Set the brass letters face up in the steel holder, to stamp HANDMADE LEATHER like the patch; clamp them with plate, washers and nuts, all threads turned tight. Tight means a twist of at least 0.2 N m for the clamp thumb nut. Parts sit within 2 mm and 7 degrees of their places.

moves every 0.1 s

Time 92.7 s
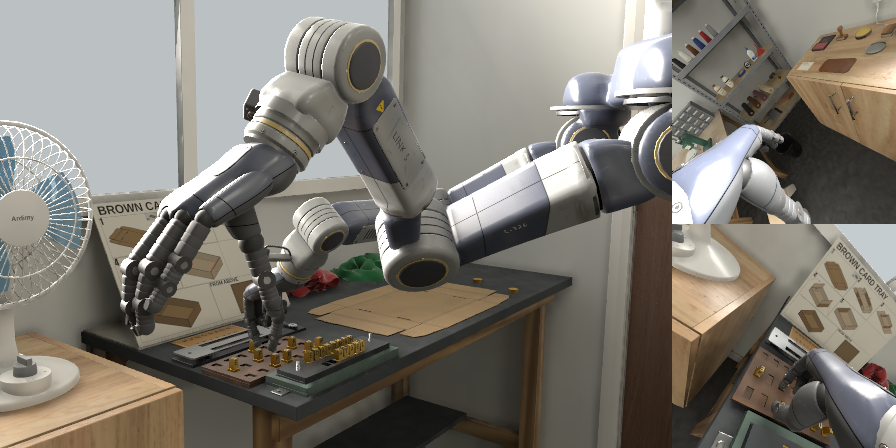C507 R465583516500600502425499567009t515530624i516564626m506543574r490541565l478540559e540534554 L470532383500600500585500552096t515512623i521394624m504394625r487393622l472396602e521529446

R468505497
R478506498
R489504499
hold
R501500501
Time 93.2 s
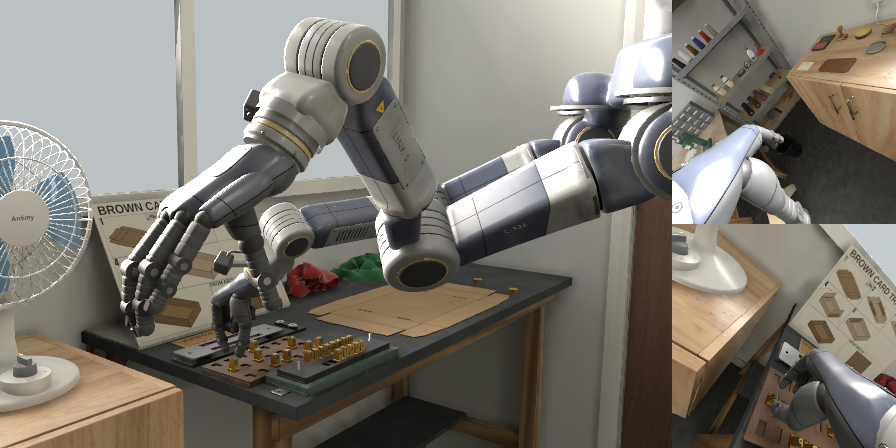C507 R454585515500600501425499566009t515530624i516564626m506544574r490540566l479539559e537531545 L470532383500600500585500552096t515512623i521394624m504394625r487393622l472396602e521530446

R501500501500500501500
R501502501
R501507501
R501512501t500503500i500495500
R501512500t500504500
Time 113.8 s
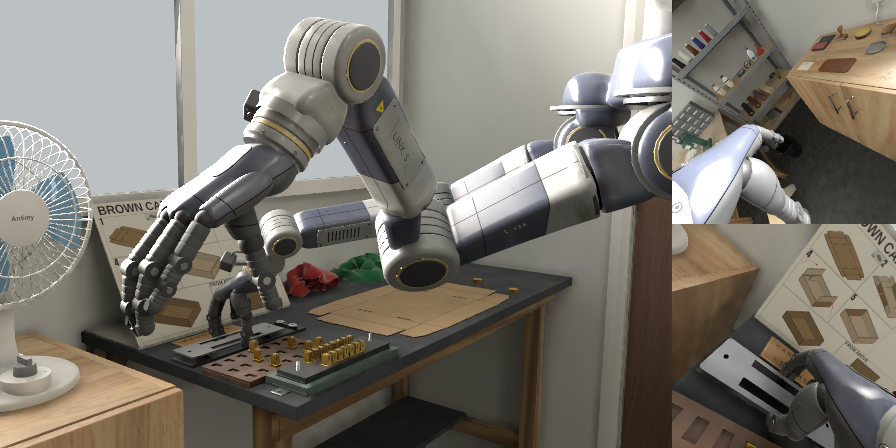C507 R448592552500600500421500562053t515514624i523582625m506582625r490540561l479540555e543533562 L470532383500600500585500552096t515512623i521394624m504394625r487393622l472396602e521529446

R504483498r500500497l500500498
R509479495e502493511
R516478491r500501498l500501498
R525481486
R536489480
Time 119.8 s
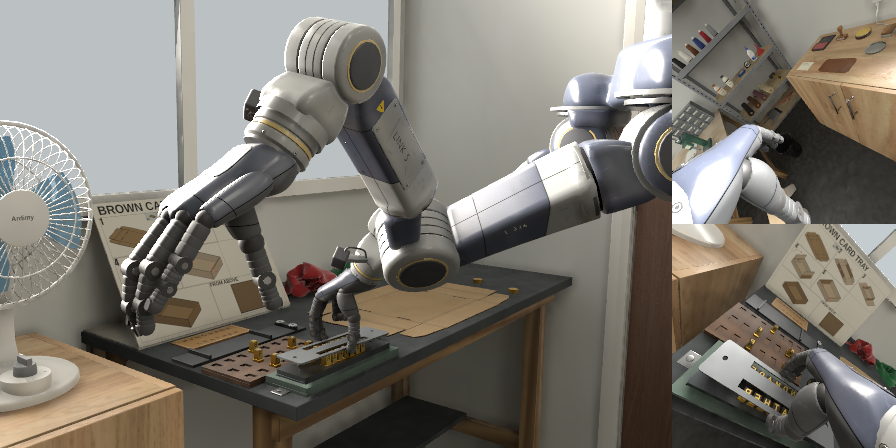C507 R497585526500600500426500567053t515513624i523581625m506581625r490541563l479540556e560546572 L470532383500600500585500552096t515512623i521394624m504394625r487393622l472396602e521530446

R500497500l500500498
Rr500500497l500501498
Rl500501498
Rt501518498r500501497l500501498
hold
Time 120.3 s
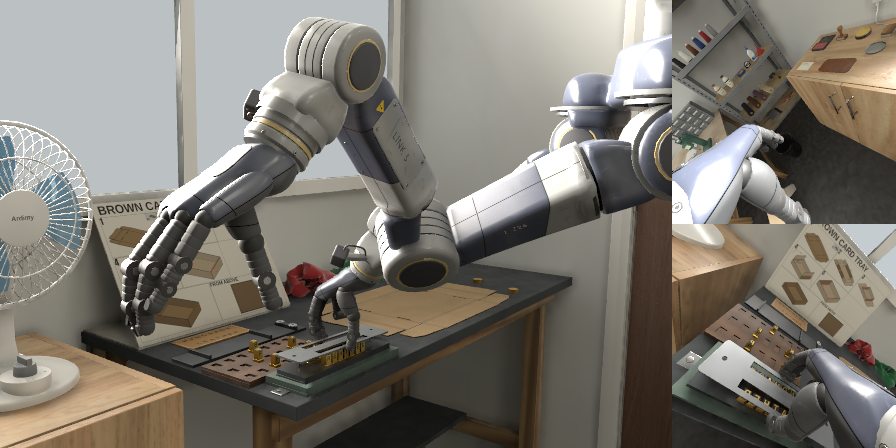C507 R497585526500600500426500567053t515513624i524581625m506581625r490541559l478541553e560546572 L470532383500600500585500552096t515512623i521394624m504394625r487393622l472396602e521530446

hold
R502500500500498500500r500501498l500501499
R502500499500497500500
R502500499500497500500
R502500499500497501500
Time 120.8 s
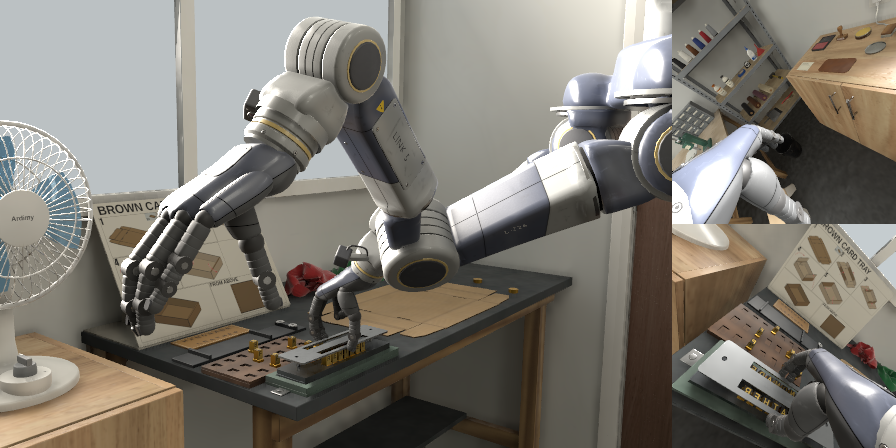C507 R497585526501600500424500565053t515513624i524581625m506581625r490542556l478542551e561546573 L470532383500600500585500552096t515512623i521394624m504394625r487393622l472396602e521530446

R502500499
R502500499500499500500
hold
hold
R500499501
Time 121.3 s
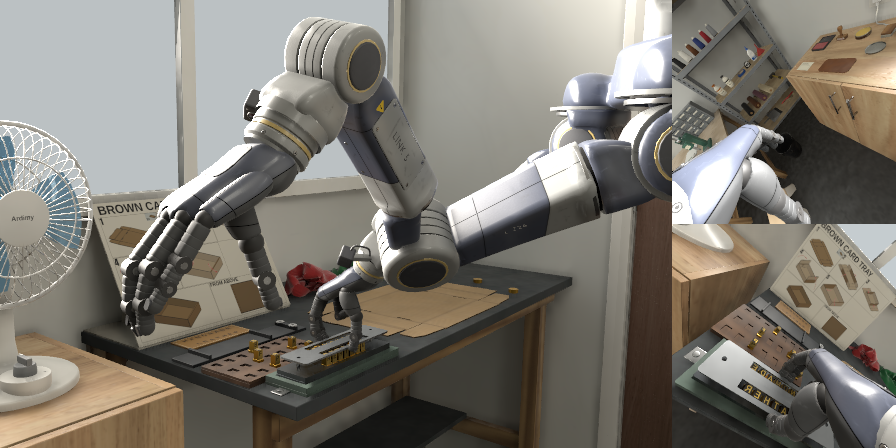C507 R498585525500600500422500563053t515513624i524581625m506581625r490542556l478542551e561546573 L470532383500600500585500552096t515512623i521394624m504394625r487393622l472396602e521530446

hold
R500501500500501499500
R501503500
R501503500500500500500
R501503500
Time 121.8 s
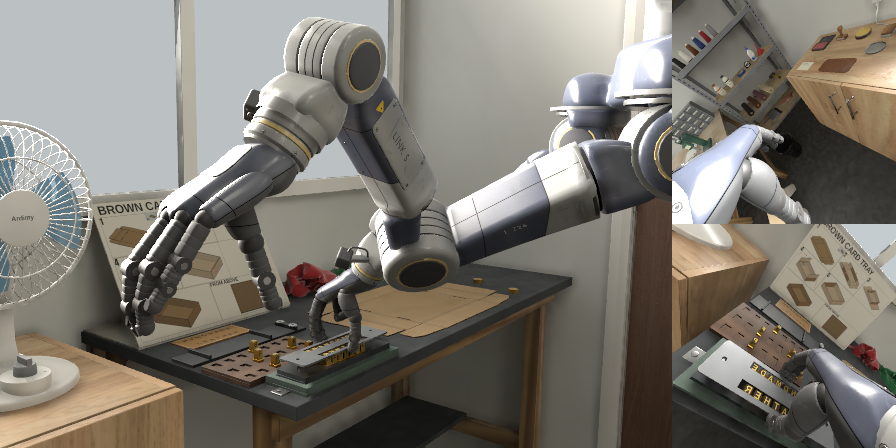C507 R497586526501600500423501564053t515513624i524581625m507581625r490542556l478542551e561546573 L470532383500600500585500552096t515512623i521394624m504394625r487393622l472396602e521530446

hold
hold
Rt502518497i499491499r500501500
hold
hold
R501502499
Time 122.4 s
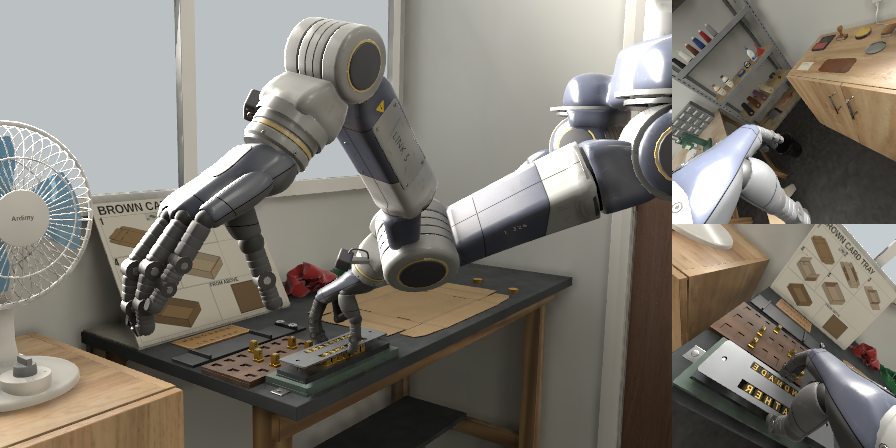C507 R497586526501600500423501563053t515513624i524581625m507581625r490543556l478542551e561547573 L470532383500600500585500552096t515512623i521394624m504394625r487393622l472396602e521530446

R501504499
R501505500
R501504500t502514499i499493500m500493499
R501503500t500505500i500498500m500498500
Rt500499500i500501500m500501500
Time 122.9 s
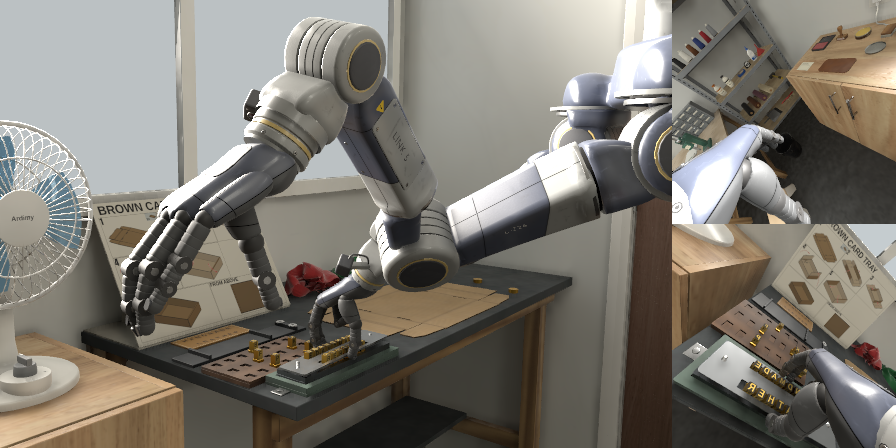C507 R497588526501600500423501563054t516512624i524581626m507582625r490543556l478542551e562548573 L470532383500600500585500552096t515512623i521394624m504394625r487393622l472396602e521530446

Rt500498500i500502500m500502500
Rt500497500i500503500m500503500
R501499500t500495500i500504500m500504500
R501498500t500495500i500504500m500504500r500498504l500500503
R501495500i500503500r500499504l501498505
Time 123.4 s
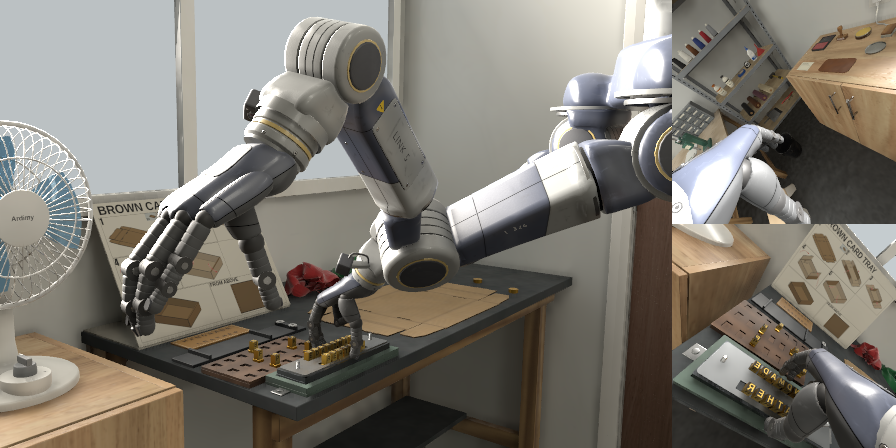C507 R497588526501600500423501564064t516507624i524586625m507586625r490542557l478542552e562547573 L470532383500600500585500552096t515512623i521394624m504394625r487393622l472396602e521530446

R501492500r500498507l501497506
R501489499
R500488501500499500500t499505500i500496500m500496500r500499505l500499504e496492504
R497492509500494500500t499512500i500488500m500488500
R494498519500489500500t500512500i500488500m500488500
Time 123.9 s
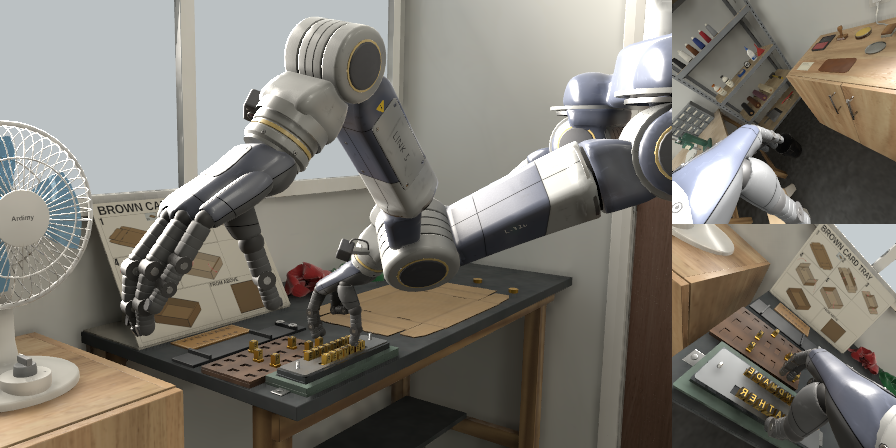C507 R497582527501600500420501560056t515511625i524582626m507582625r490540566l478539560e561544575 L470532383500600500585500552096t515512623i521394624m504394625r487393622l472396602e521529446

R491501528500482500500t500511500i500488500m500488500
R487500535500476500500t500510500i500488500m500488500e529487531
R485500541499471500500t500510500i500494500m500495500e532482533
R484501546499467500500t500503500i500495500m500495500e532479531
R483501548500467501500t500503500e526477525
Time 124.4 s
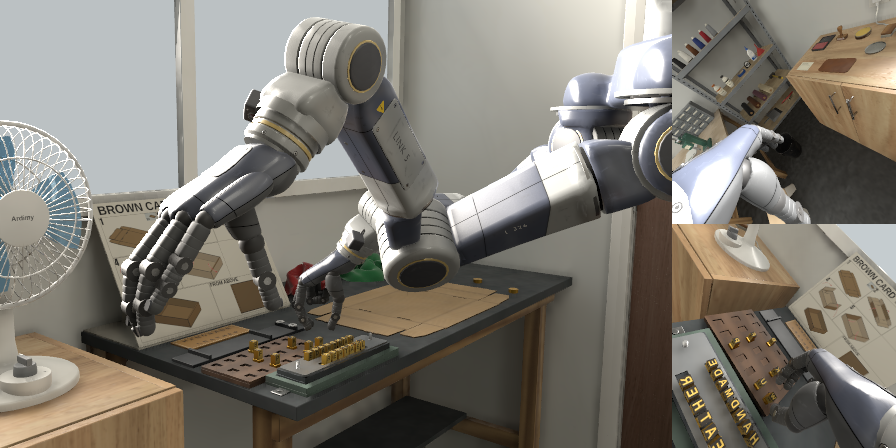C507 R489583547502600500401502517026t515526625i524567626m507568625r490540566l478539560e576537591 L470532383500600500585500552096t515512623i521394624m504394625r487393622l472396602e521530446

R483500547500468501500t500504499i499496499m499496499r500500499l501500499e515471520
R484500543499470501500t500503499i499498499m500498499r499500500e505474514
R485499540499473501500t500501500i500501500m500501500
R486502536500474501500m500501501
R488510530500473501500
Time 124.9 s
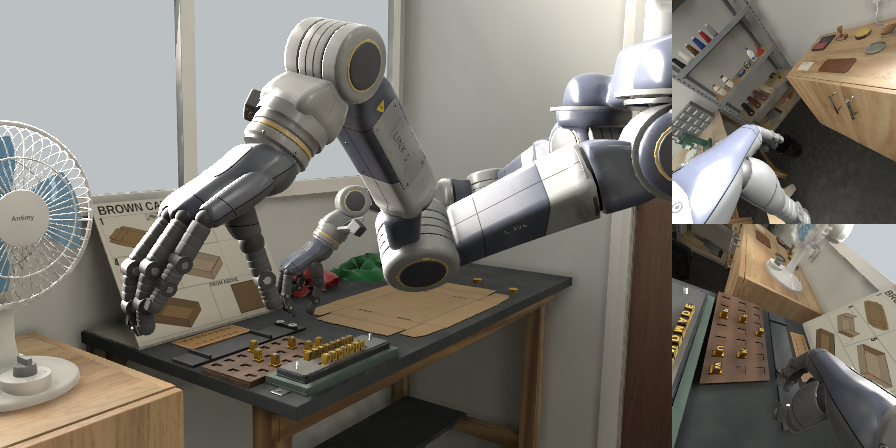C507 R479583570501600500407501463022t515529624i524565625m506565625r490540566l479539559e578527597 L470532383500600500585500552096t515512623i521394624m504394625r487393622l472396602e521530446

R491514524500475501500r501500500
R493510518500480501500
R496505512500487501500
R499502506500494500500
Rl500500501
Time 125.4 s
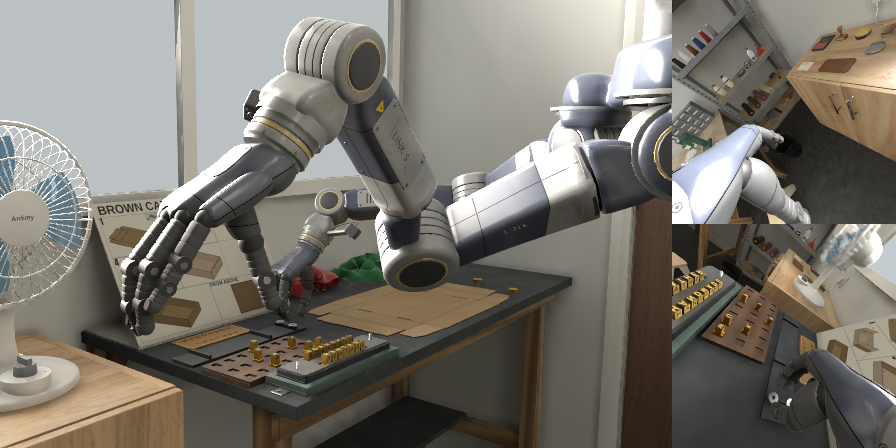C507 R475587579500600499423500436022t515528624i524566625m506565626r491540566l479539559e569529592 L470532383500600500585500552096t515512623i521394624m504394625r487393622l472396602e521530446

hold
hold
R501508500
R501515500
R501514499
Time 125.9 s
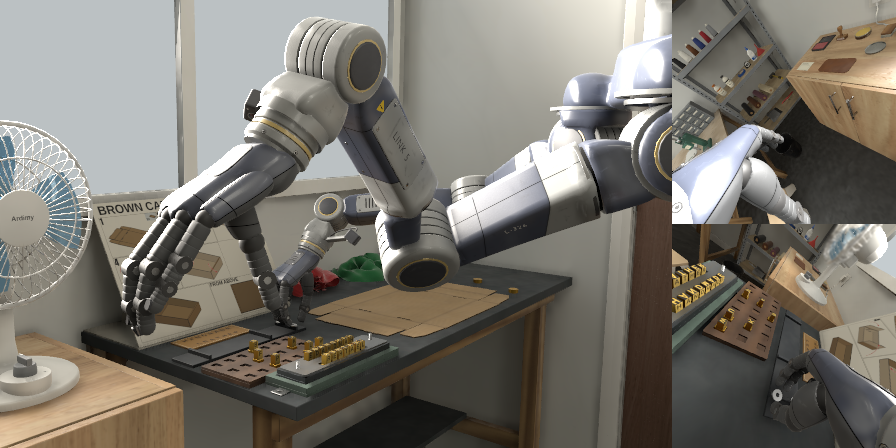C507 R475591580501600500423500436022t515528624i524566625m506565626r491540566l479539560e569531591 L470532383500600500585500552096t515512623i521394624m504394625r487393622l472396602e521530446

R501508499
R501504500
R501502500
hold
Rt500504500i500496500m500495500
Rt500505500i500495500m500494500
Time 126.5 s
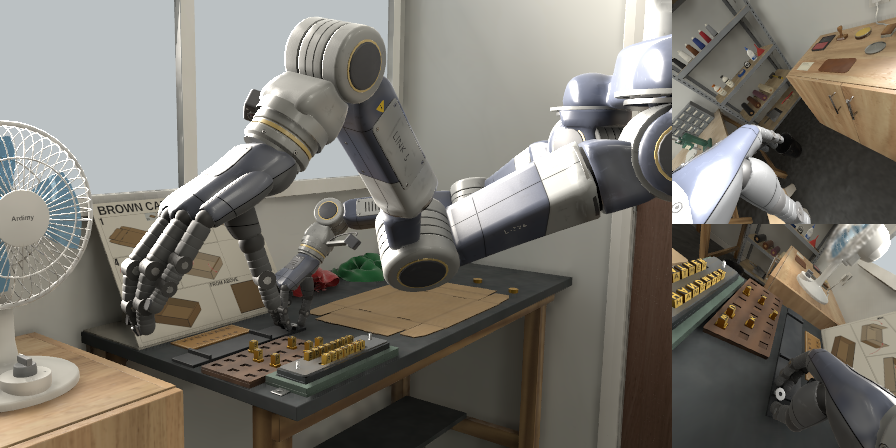C507 R475593580500600500423500436020t515529624i524565625m506564626r491540566l479539560e569532590 L470532383500600500585500552096t515512623i521394624m504394625r487393622l472396602e521530446

Rt500505500i500495500m500494500
Rt500505500i500495500m500494500
Rt499500500i500495500m500499499
Rt500499500
Rt501506498i499499499m500496498l500500499
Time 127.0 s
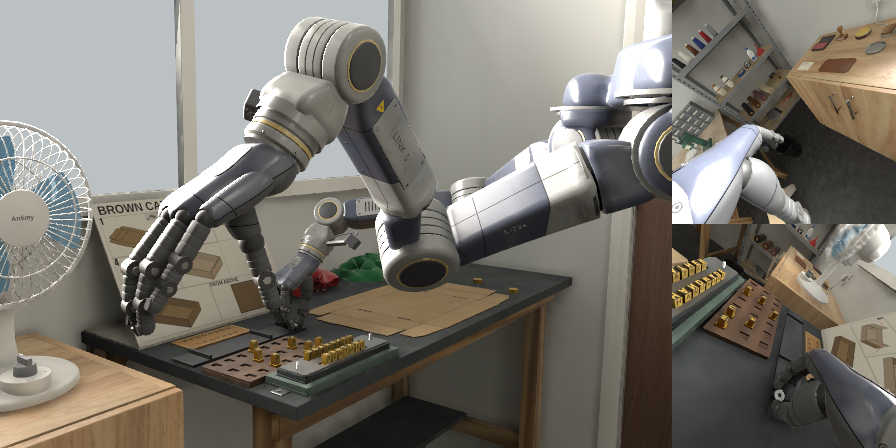C507 R475592579500600500423500436012t515531625i524558626m506560626r491540566l479539560e569532590 L470532383500600500585500552096t515512623i521394624m504394625r487393622l472396602e521530446

Rt501510497i499499499m500495498r500500497l500500497
Rt501508498i499500499m500496499
R501497500i500498499r500500497l501500497e500495502
R501493500i500497499r500500497
R501489500l500501498
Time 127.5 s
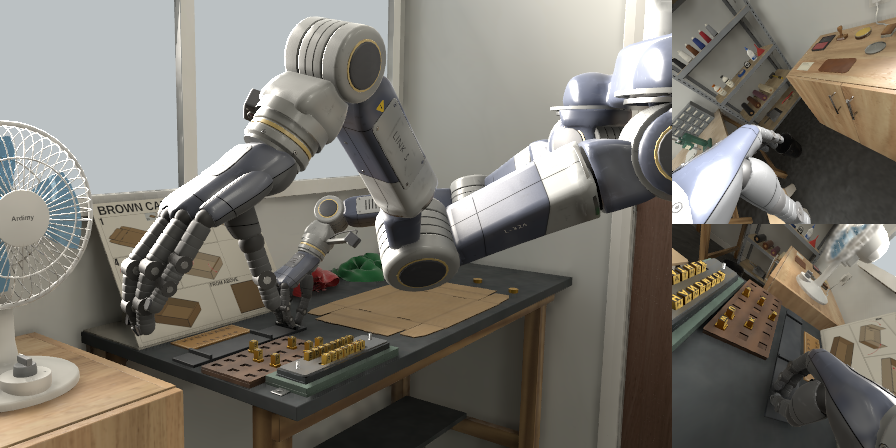C507 R475591580500600500423500436003t516538623i524557625m506556625r491540562l479539556e569530591 L470532383500600500585500552096t515512623i521394624m504394625r487393622l472396602e521529446

R501484498m500498500r499501498
R504480495t500502500i499499500m500498500l500501498
R510480491t499498502i500499501m500498501r500500505l500499505
R522487481500499500500t499500502i500498501m500496501e523497512
R532496471t499502501i501496501e531502512
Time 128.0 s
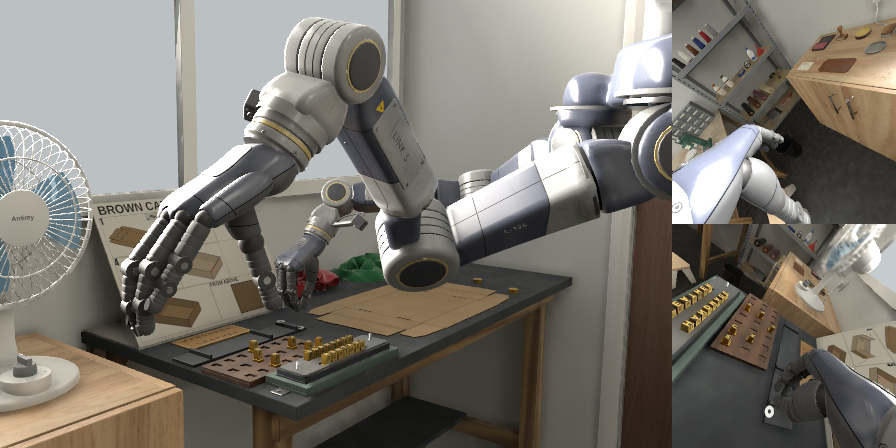C507 R480582575500600500424500436001t515539625i523556625m506553626r490540564l479539559e575528595 L470532383500600500585500552096t515512623i521394624m504394625r487393622l472396602e521530446

R535500468t500505500i500495500e532505509
R522500480500500500500t500505499i500497499m500497499
R507501493t501509497i499496498m500496498r500500498l501500498
Rt500506498i499498499m500497498r500500497l501500497
hold
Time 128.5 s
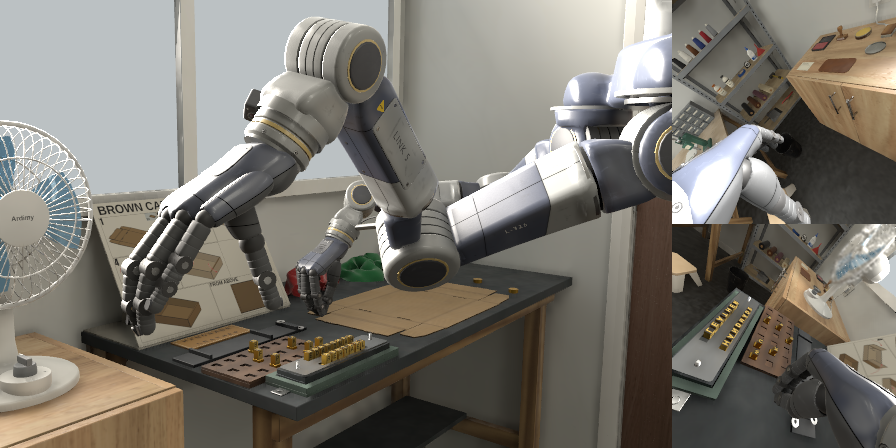C507 R490582567500600500424500436000t515543624i524552625m507551626r490540564l479539558e584529598 L470532383500600500585500552096t515512623i521394624m504394625r487393622l472396602e521530446

Rr500501498l500501498
R501500500r500500498l500500499
R494501506t500501499i500501500m499500499r500500499
R485501514t500493500i500507500m500507500r500500502l500500502
R476501522t500487500i502514501m500513500l500500502
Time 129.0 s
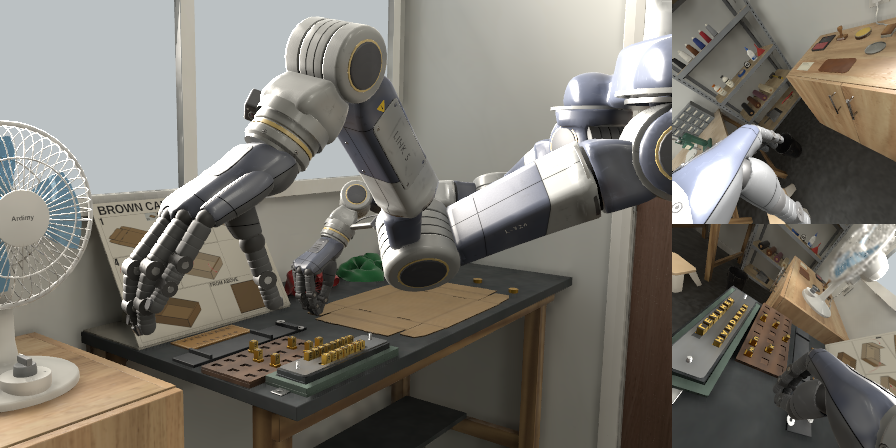C507 R486582570500600500424500435000t515541624i523554625m506553625r491540562l479539557e581529597 L470532383500600500585500552096t515512623i521394624m504394625r487393622l472396602e521530446

R469501528t500487500i500511500m500512500
R469506528r499500502l500500502
R473512525m500503500
R479512520500501501500r500500502
R485508515
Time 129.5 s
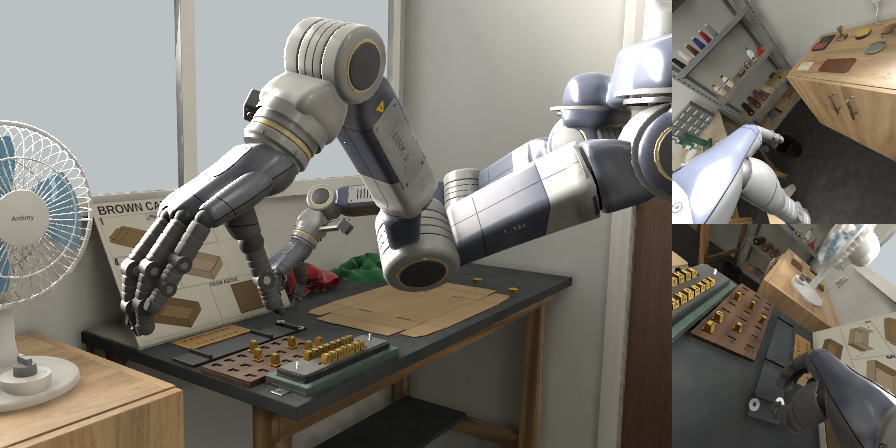C507 R471586583500600499424500436021t515529624i523565625m507565625r490540565l479539560e563527589 L470532383500600500585500552096t515512623i521394624m504394625r487393622l472396602e521530446

R492504509
hold
hold
R501501500
hold
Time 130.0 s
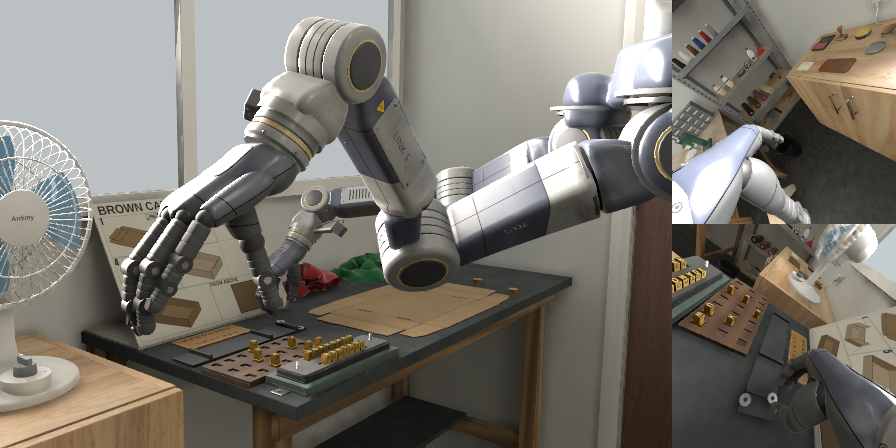C507 R468587585500600500423500436022t515528624i523565625m507565625r490540566l479539560e560526587 L470532383500600500585500552096t515512623i521394624m504394625r487393622l472396602e521530446

R501507501
R502514502
R502514501e498502497
R502510499
R501505499
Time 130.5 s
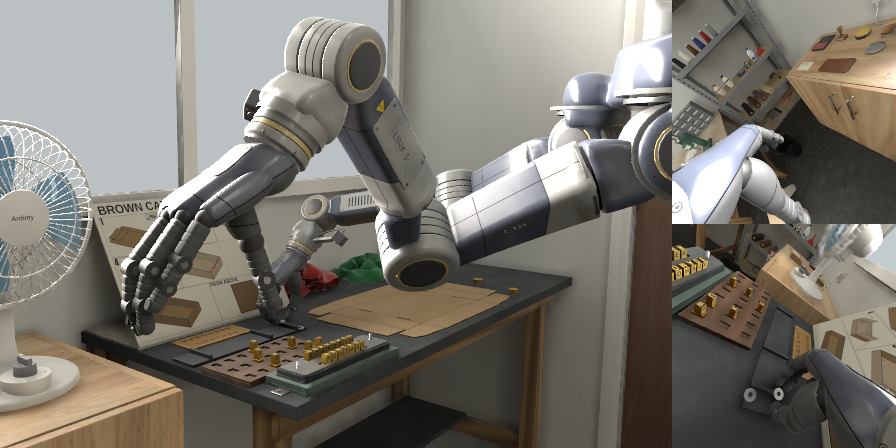C507 R469592586500600500423500436022t515528624i523565625m507565625r490540566l479539560e559528586 L470532383500600500585500552096t515512623i521394624m504394625r487393622l472396602e521529446

hold
hold
Rt500502500i500498500m500498500
Rt500504500i500495500m500495500
Rt500504500
Rt500504500i500495500m500495500
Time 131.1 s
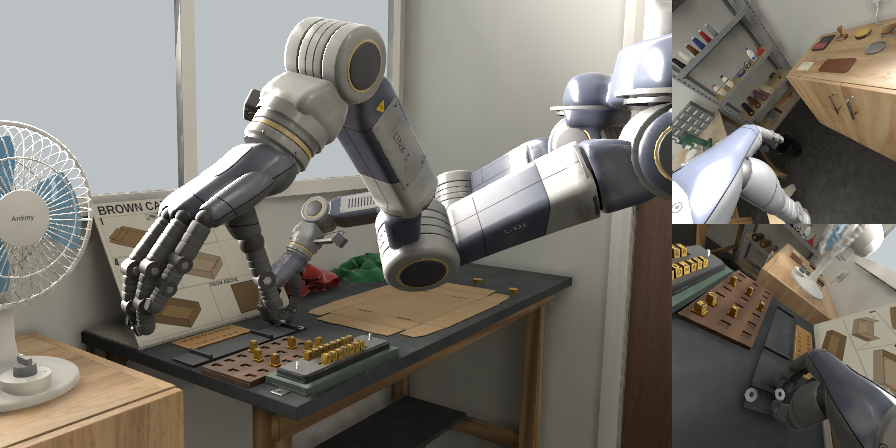C507 R469593586500600500423500436014t515532624i523561625m507561625r490540566l479539560e559528585 L470532383500600500585500552096t515512623i521394624m504394625r487393622l472396602e521530446

Rt500503500i500495500m500495500
Rt500499500i500495500m499500500
Rt500503499i500499499m500499499
R501501500t501508497i499499498m500497498r500500497l500500497
Rt501506498i500500499m500498499l501500497
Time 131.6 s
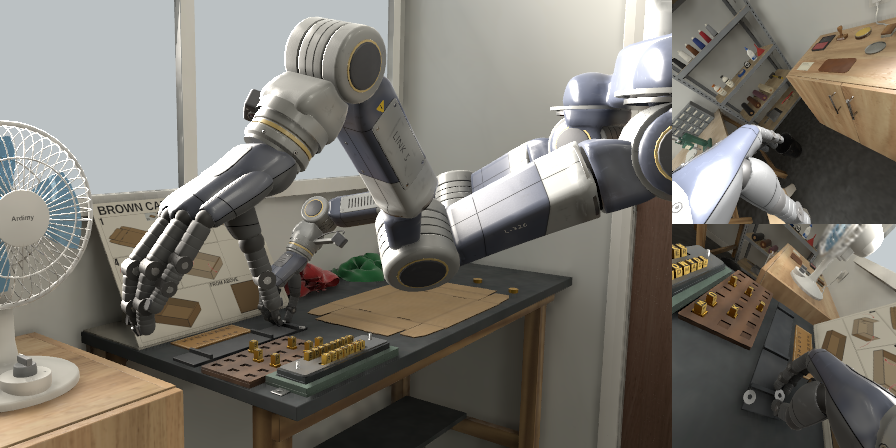C507 R469592586500600500423500436011t515533624i524558625m506559625r490540565l478539559e559528585 L470532383500600500585500552096t515512623i521394624m504394625r487393622l472396602e521530446

Rt500504500r500500497
Rt500503500i500497500r500500497l500501498
Rm500498499
Rt500504498m500497499r500501498l500501498
Rt501505499i499497499
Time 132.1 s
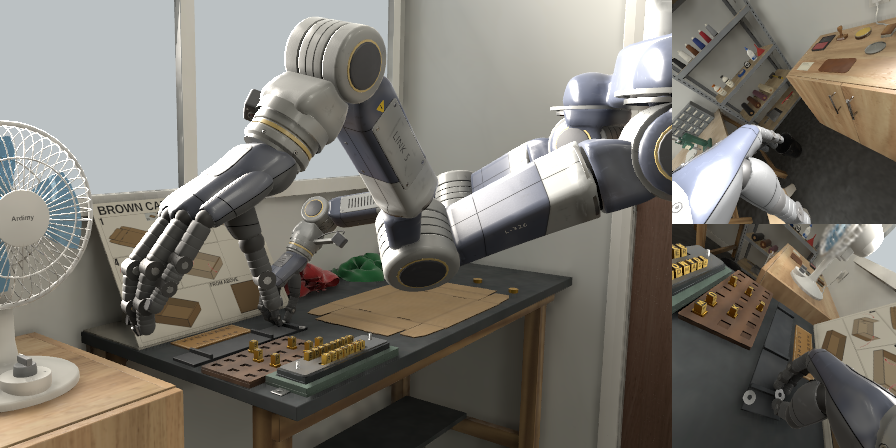C507 R469592586500600500423500436010t515533624i524558626m506559625r490541561l478540555e559528585 L470532383500600500585500552096t515512623i521394624m504394625r487393622l472396602e521530446

R501498500
R501494500r499501499l500500499
R501490500
R501485499t500503499i500498500m500498500r500500499
R502481496t499498501i500501501m500501501r500499504l501499504
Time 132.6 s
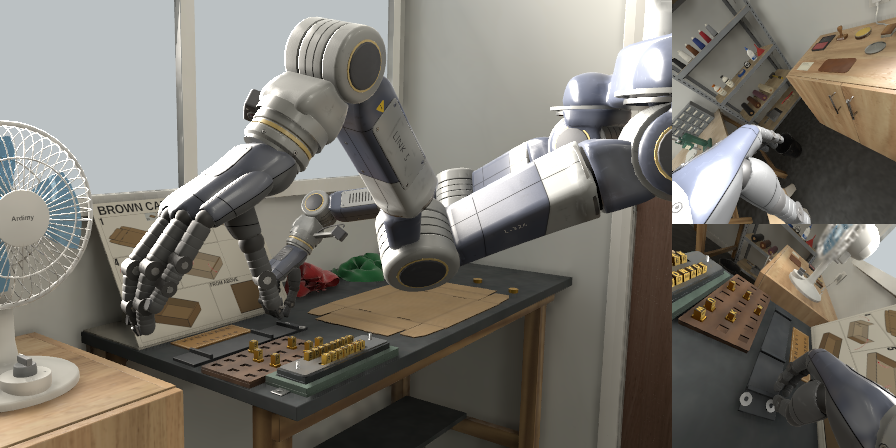C507 R469588586500600500423500436002t516538623i523555625m506556624r490542560l478540554e560526587 L470532383500600500585500552096t515512623i521394624m504394625r487393622l472396602e521530446

R503479491t499501501i500497501m500497501r500498507l501499506
R504483477i500496500e510495509
R506491463t500504500i500495499m500495500e512498509
R507497458500499500500t500504500i500497500m500496500
R505500473t500502500i501500500m500500499
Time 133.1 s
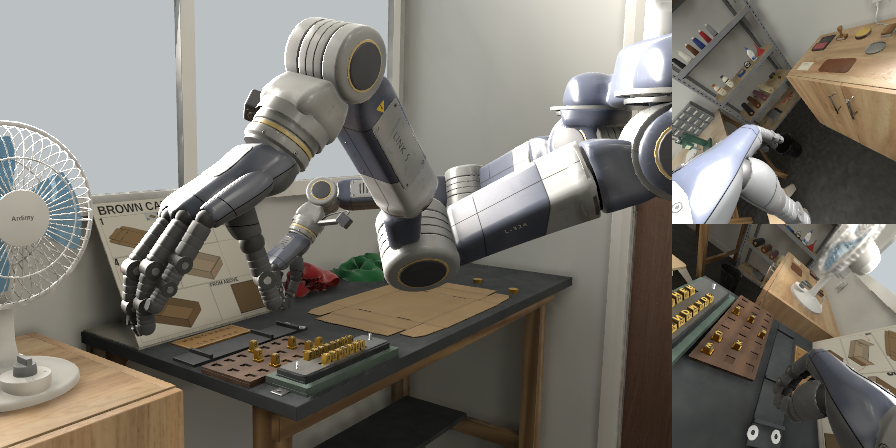C507 R471581572500600500424500435000t515540624i524552626m506552625r490540566l479539560e566525591 L470532383500600500585500552096t515512623i521394624m504394625r487393622l472396602e521530446

Rt500505499i499497499m500498499r500501499l500500499
Rt500508497i499495498m500496498r500500497l500500497
R501500500m500498500r500500498l500500498
R501500499t500502499i500502501m499496498r500500498
Rt499486503i501518504m498490487
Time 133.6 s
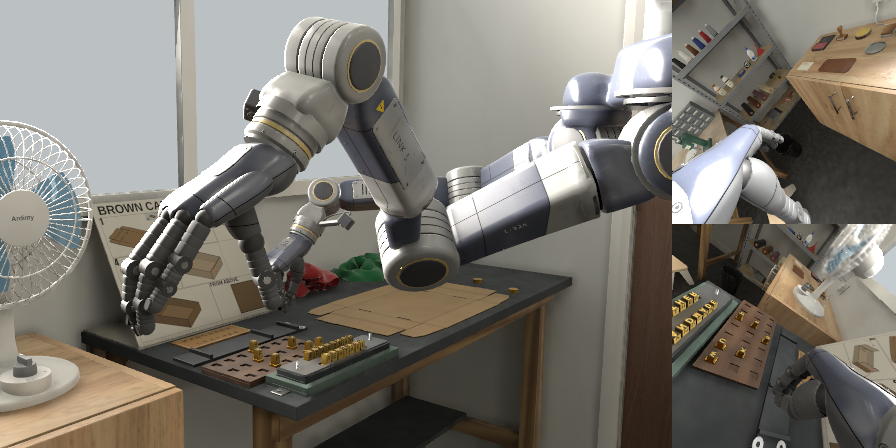C507 R471581569500600500424500435000t515542624i524551626m506551625r490540564l479539558e566526591 L470532383500600500585500552096t515512623i521394624m504394625r487393622l472396602e521530446

Rt500473504i499537503m499486470r500500501
Rt498457500i493546498m500493458r500500502l501500501
Rt501464498i492535495m502503466l500500502
Rt501473496i494519495m501505485
Ri497507498r500500501
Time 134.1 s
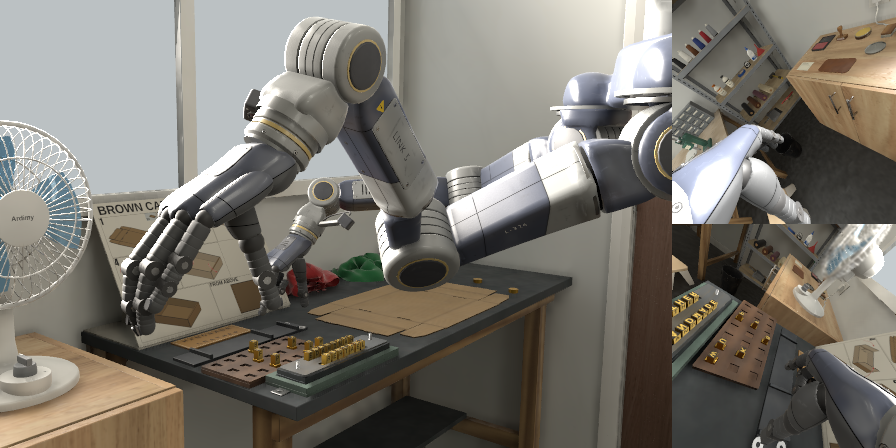C507 R471581569500600500424500435064t515494625i517604625m506542577r490540565l478539559e566526591 L470532383500600500585500552096t515512623i521394624m504394625r487393622l472396602e521530446

Ri498502499m500502498
hold
R501497500
R501493500t500506501i500494501
R501496500500505500500t500515501i500484501
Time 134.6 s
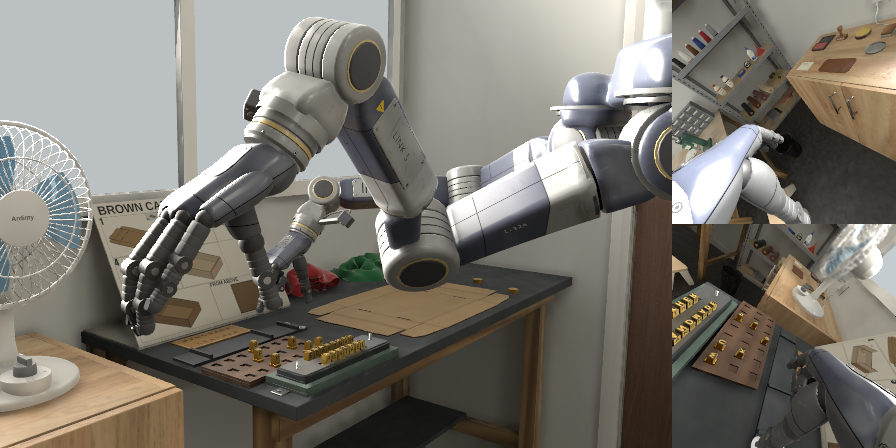C507 R471579569500600500424500435069t516490624i515603624m506544575r490540566l478539560e566525592 L470532383500600500585500552096t515512623i521394624m504394625r487393622l472396602e521530446

R501502500500511500500t500515499i500484497
R503507502500519500500t500512494i500487490
R505508505500526500500t500511487i501488484
R506509507500531500500t500510485i501489487e515494510
R506509508500534500500t501511488i501490493e513500506
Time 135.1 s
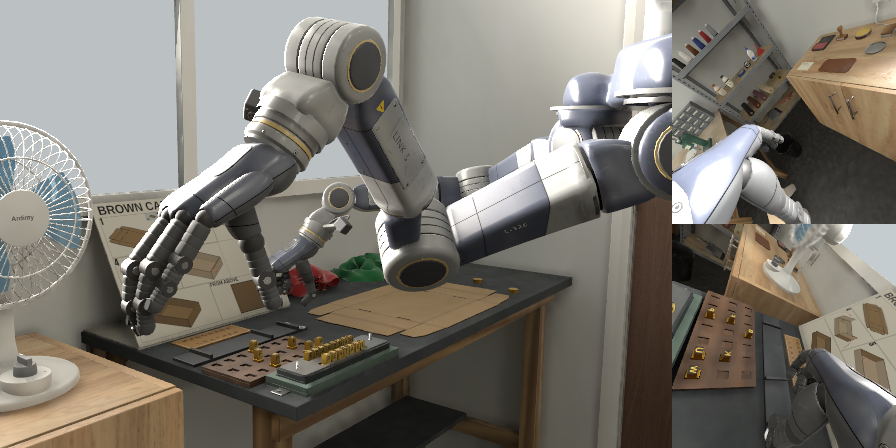C507 R473582572500600500405500470033t516513612i516577609m506544575r490540566l478539560e573525596 L470532383500600500585500552096t515512623i521394624m504394625r487393622l472396602e521530446

R507510509500536500500t501512494i501491498e510508501
R507510508500537500500t500502498i500500499m500500499e504511497
R506510509500538500500t500499500i500499500e499511495
R506510509500538500500t500501500i500498500e493511492
R506511509500538500500e489512489
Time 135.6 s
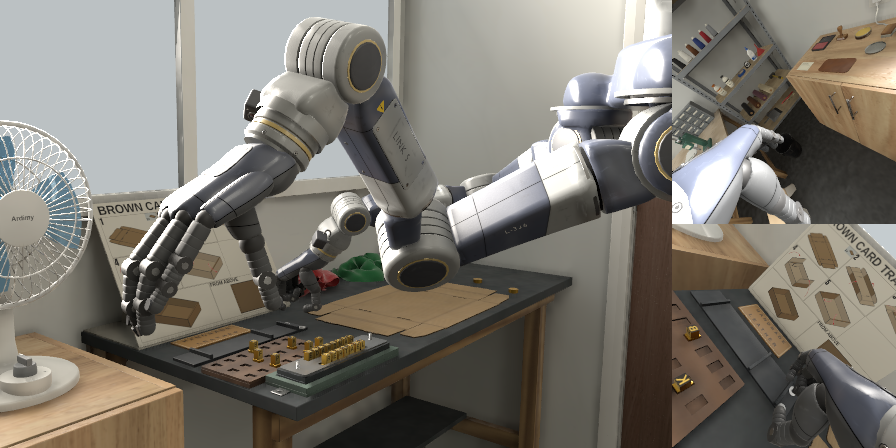C507 R476588577500600499408501539022t517520607i517571607m506544574r490540566l478539560e575530594 L470532383500600500585500552096t515512623i521394624m504394625r487393622l472396602e521530446

R506510510501538500500t500504500m500500501e485511487
R507508509501535500500t500501500i500499500m500499500e483508487
R506504508500531500500e483504488
R505501507500525500500t500500499i500499500e485502490
R504501505500519500500t500501500e488500493
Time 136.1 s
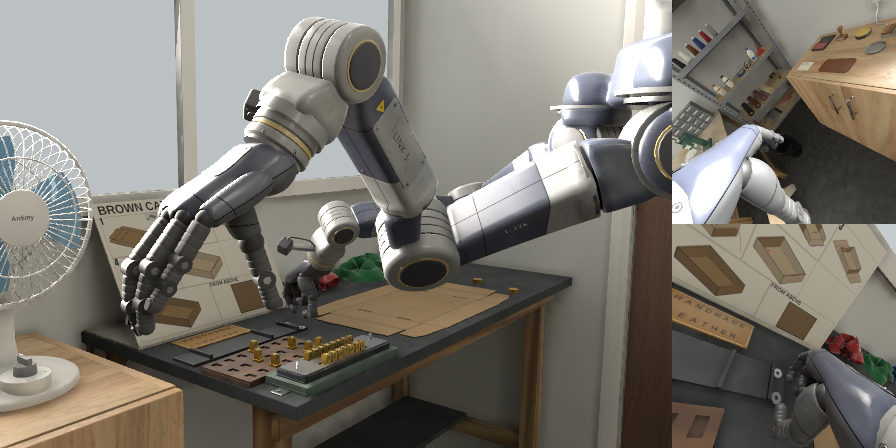C507 R479591581500600500447500585018t517523606i517569607m506543574r490540566l478539560e567534588 L470532383500600500585500552096t515512623i521394624m504394625r487393622l472396602e521529446

R503503503500511500500t500502500i500499500m500501500e492501495
R502504501t500504499i500496499m500501498r500500498l501500498
R502504500t501501500i500501500m500500501r500501500l501500500
Rm500500501
Ri500502501r500500501
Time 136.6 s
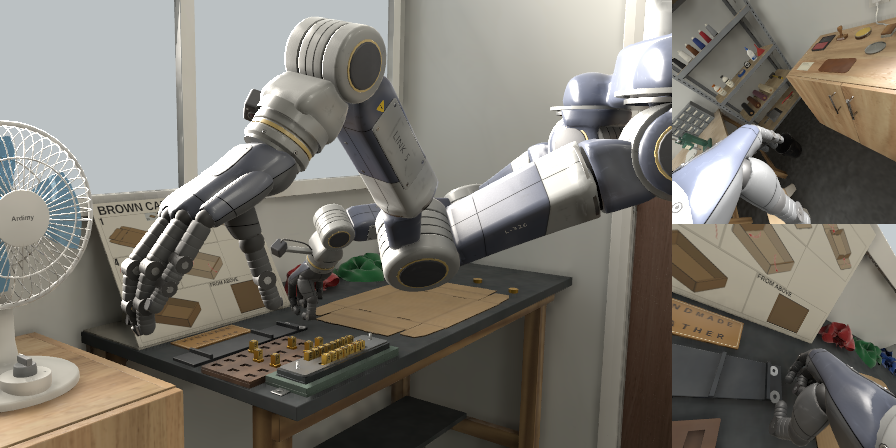C507 R480592582500600500456500590015t517526606i517568607m506543574r490541566l479539559e566535586 L470532383500600500585500552096t515512623i521394624m504394625r487393622l472396602e521530446

hold
hold
R500503500
R500507499
R501509499
R501509499
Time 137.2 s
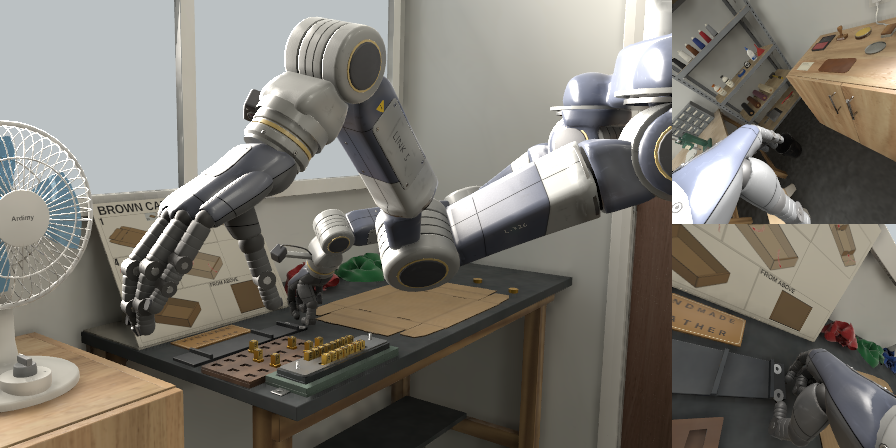C507 R479595582500600500455500589016t518525606i517569608m506544574r490540566l479539559e566536586 L470532383500600500585500552096t515512623i521394624m504394625r487393622l472396602e521530446

R500508500
R500507500
R501505499
R501504499
R501503500
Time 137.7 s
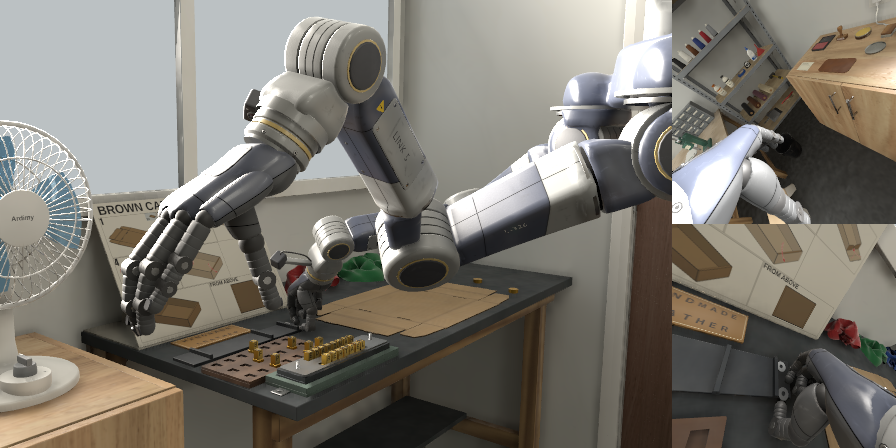C507 R479598582500600500455500589016t518525606i517568608m506544574r490540566l479539559e566538585 L470532383500600500585500552096t515512623i521394624m504394625r487393622l472396602e521530446

R501503500
hold
hold
R501502499501500500500i499501501
R501502499502500500500t500504500i500497501
Rt500505500i500496501
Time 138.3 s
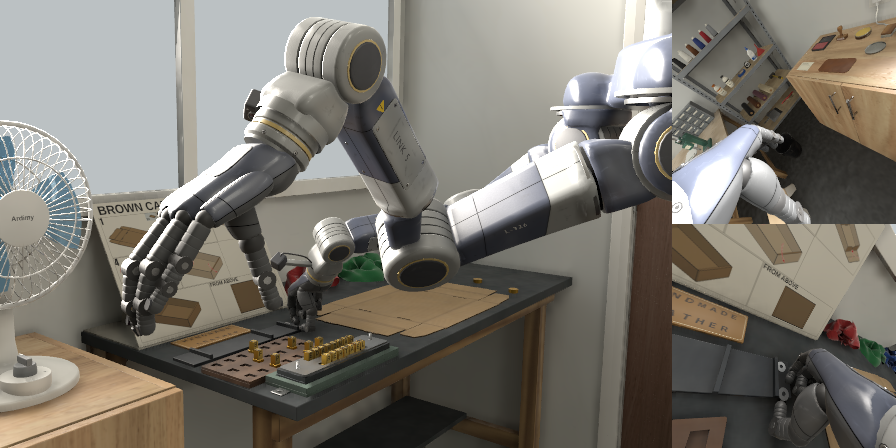C507 R479598582499600502455498590015t518526606i517568607m506544574r490540566l479539559e566538584 L470532383500600500585500552096t515512623i521394624m504394625r487393622l472396602e521530446

Ri501495500
R502502499500500500500t500503500i501495500
Ri500495500
R501501499t500502500i500496501
Rt500502500i500496501
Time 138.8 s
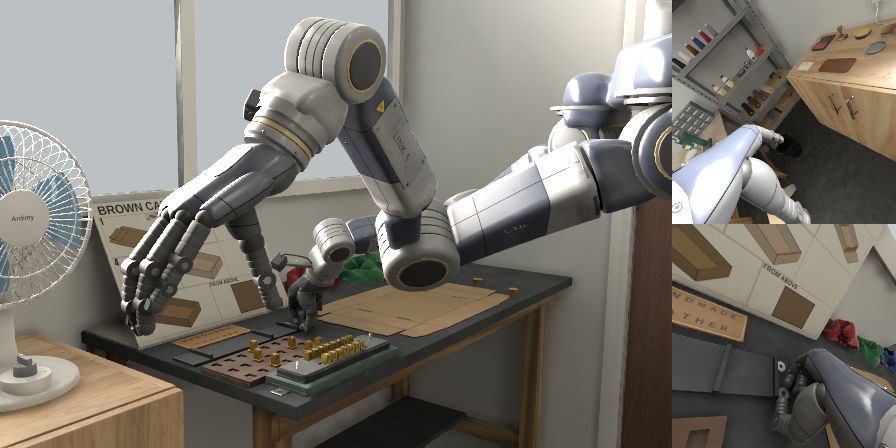C507 R479598582499600502456498590005t518531607i518560607m506544574r490540566l479539559e566538584 L470532383500600500585500552096t515512623i521394624m504394625r487393622l472396602e521530446

Rt500503500i501496501
Rt500500499i500499500
Rt500502498i500498498m500500499r500500499l500500499
Rt500503498i500497498m500500497r500500497l500500497
R501498499
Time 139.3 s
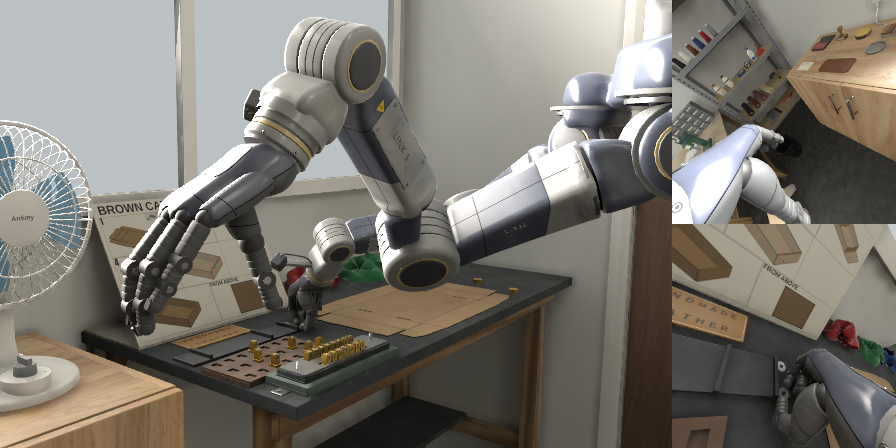C507 R479598582499600502456498590004t517532606i518559607m506544573r490540565l479539558e566538584 L470532383500600500585500552096t515512623i521394624m504394625r487393622l472396602e521530446

R501494500i501496499m500500497r500500497l500500497
R501491501t501503498m500500497r500500497
R501491500m500500497r500500497l500501498
R501495499
Rm500500497r500501498l500501498
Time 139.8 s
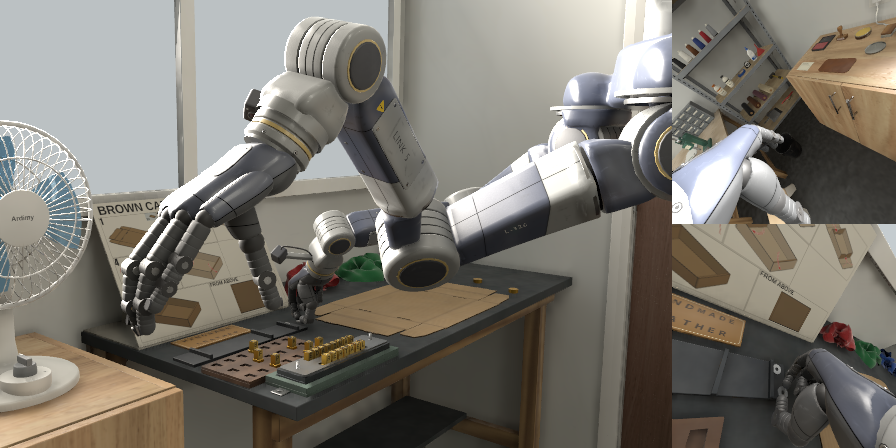C507 R479594582499600502455498590003t518533606i519560608m506544568r490540560l479540555e566537585 L470532383500600500585500552096t515512623i521394624m504394625r487393622l472396602e521530446

hold
hold
R501493500t499502499i500495497m500501498r500501498l500500499e498494503
R501485499e499491505
R504479497500499500500e501491506
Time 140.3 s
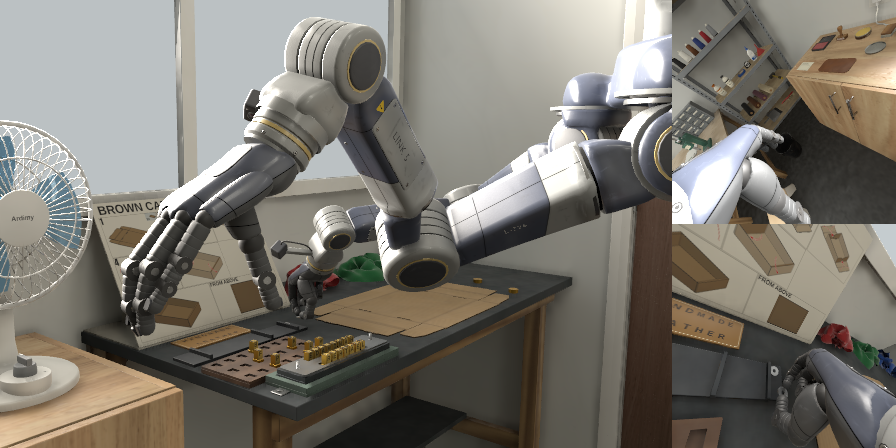C507 R479591582499600502455498590004t518533606i518560608m506545565r490542558l478541553e565535586 L470532383500600500585500552096t515512623i521394624m504394625r487393622l472396602e521530446

R509478492500497500500
R517480482500497500500
R525486472499496500500
R531493466499496499500e512505504
R535498462500496499500e510506502
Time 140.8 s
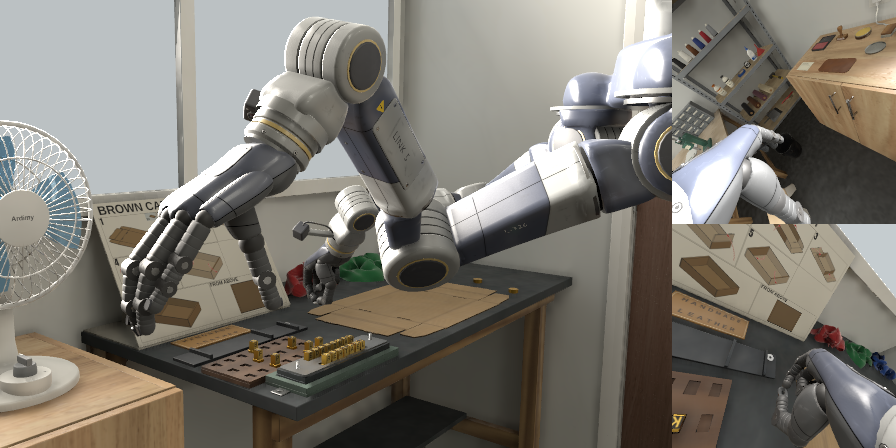C507 R490581570499600501450499586004t518533606i518560608m506545564r490542557l478541552e571535589 L470532383500600500585500552096t515512623i521394624m504394625r487393622l472396602e521530446

R536501460500496499500e509509499
R536502461499496499500e507510497
R534502463499496499500e505510496
R530502468500496500500e502509495
R523502475499497500500e500506496
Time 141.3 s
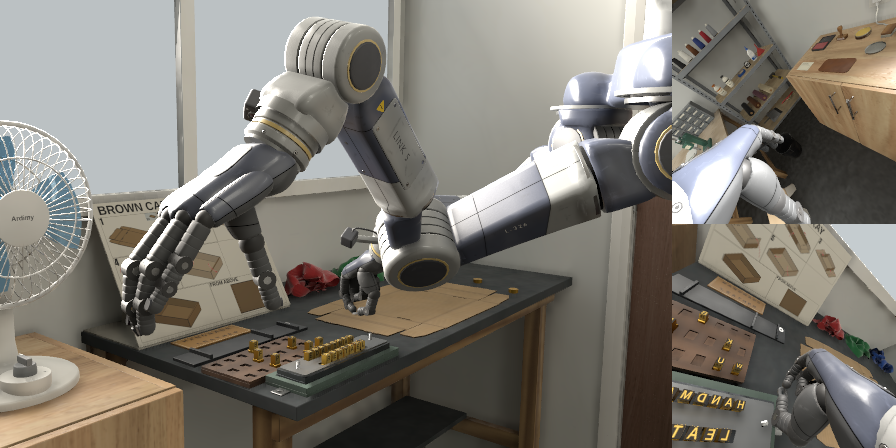C507 R509582550499600501443499582004t518533606i518560608m506545564r490542557l478541552e574540588 L470532383500600500585500552096t515512623i521394624m504394625r487393622l472396602e521530446

R516503482499497499500
R509512490
R503520496
R501515500
R501506500t499501500i501494497r499501500
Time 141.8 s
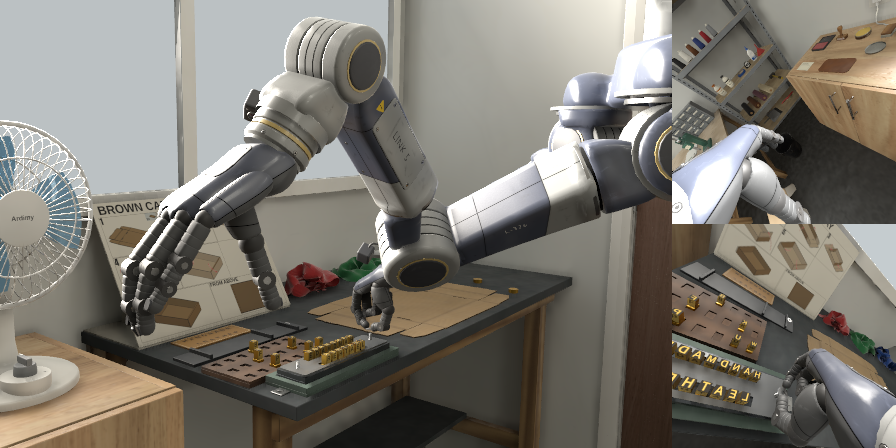C507 R513587545500600500441500581004t518533606i518560608m506545564r490542557l478541552e576543587 L470532383500600500585500552096t515512623i521394624m504394625r487393622l472396602e521530446

hold
hold
R501502501
R501503501
R501503500
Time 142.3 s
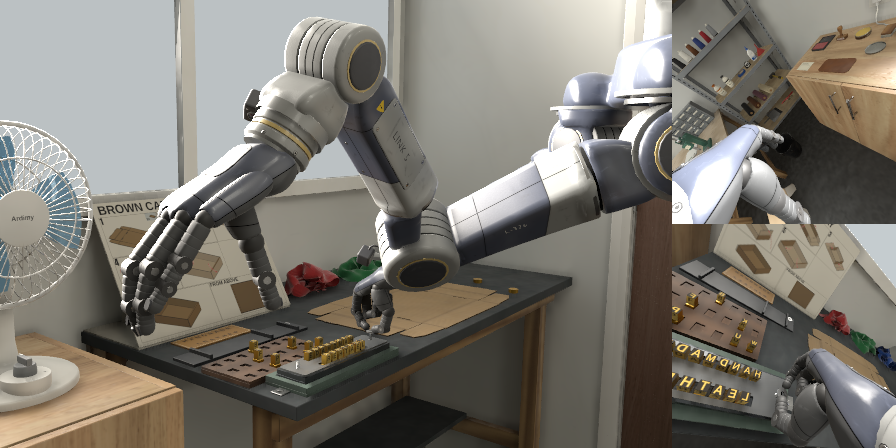C507 R514588546500600500441500581004t518532607i518559608m506545564r490542558l478541552e576543587 L470532383500600500585500552096t515512623i521394624m504394625r487393622l472396602e521530446

R500503500
R500504500
R501504499
hold
hold
